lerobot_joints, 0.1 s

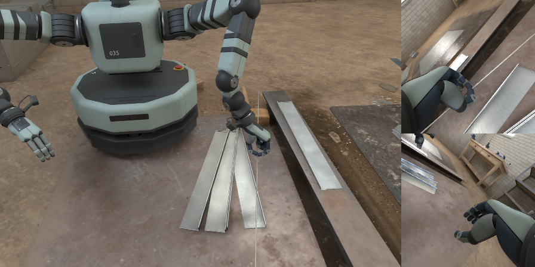R joints 127 58 29 111 4 -9 -77, 499 -198 260, 10 28 -96, 71 65 26, 36, tips 13 15 104, 18 63 105, 3 64 105, -10 65 102. L joints 122 40 13 109 49 24 48, 452 428 154, 18 -10 -98, -25 -97 5, 0, tips 14 -33 90, 16 -43 92, 5 -37 53, -8 -36 48. Torso joints 44. Camera 1231 201 797, -82 5 -57, 8 100 -3
{"right_j1.pos": 126.5, "right_j2.pos": 58.0, "right_j3.pos": 28.5, "right_j4.pos": 111.2, "right_j5.pos": 3.8, "right_j6.pos": -8.9, "right_j7.pos": -77.4, "right_grip.pos": 44, "right_thumb_x.pos": 12.6, "right_thumb_y.pos": 15.3, "right_thumb_z.pos": 104.2, "right_index_x.pos": 17.6, "right_index_y.pos": 63.3, "right_index_z.pos": 105.5, "right_middle_x.pos": 3.4, "right_middle_y.pos": 63.6, "right_middle_z.pos": 105.3, "right_ring_x.pos": -10.4, "right_ring_y.pos": 64.6, "right_ring_z.pos": 102.3, "left_j1.pos": 121.6, "left_j2.pos": 40.3, "left_j3.pos": 13.4, "left_j4.pos": 108.6, "left_j5.pos": 48.6, "left_j6.pos": 23.6, "left_j7.pos": 47.9, "left_grip.pos": 0, "left_thumb_x.pos": 14.5, "left_thumb_y.pos": -32.6, "left_thumb_z.pos": 90.4, "left_index_x.pos": 15.9, "left_index_y.pos": -42.9, "left_index_z.pos": 91.9, "left_middle_x.pos": 5.3, "left_middle_y.pos": -37.5, "left_middle_z.pos": 53.2, "left_ring_x.pos": -8.3, "left_ring_y.pos": -36.3, "left_ring_z.pos": 47.9, "t1.pos": 43.8}

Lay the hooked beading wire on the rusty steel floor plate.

{"right_j1.pos": 126.5, "right_j2.pos": 58.0, "right_j3.pos": 28.5, "right_j4.pos": 111.2, "right_j5.pos": 3.7, "right_j6.pos": -8.9, "right_j7.pos": -77.4, "right_grip.pos": 44, "right_thumb_x.pos": 12.7, "right_thumb_y.pos": 15.4, "right_thumb_z.pos": 104.4, "right_index_x.pos": 17.6, "right_index_y.pos": 63.7, "right_index_z.pos": 105.4, "right_middle_x.pos": 3.4, "right_middle_y.pos": 63.8, "right_middle_z.pos": 105.3, "right_ring_x.pos": -10.4, "right_ring_y.pos": 65.3, "right_ring_z.pos": 102.2, "left_j1.pos": 118.6, "left_j2.pos": 33.7, "left_j3.pos": 18.4, "left_j4.pos": 110.2, "left_j5.pos": 51.8, "left_j6.pos": 22.6, "left_j7.pos": 54.9, "left_grip.pos": 0, "left_thumb_x.pos": 17.4, "left_thumb_y.pos": -48.6, "left_thumb_z.pos": 80.3, "left_index_x.pos": 20.1, "left_index_y.pos": -27.0, "left_index_z.pos": 79.0, "left_middle_x.pos": 5.3, "left_middle_y.pos": -37.5, "left_middle_z.pos": 53.1, "left_ring_x.pos": -8.3, "left_ring_y.pos": -36.3, "left_ring_z.pos": 47.8, "t1.pos": 43.8}
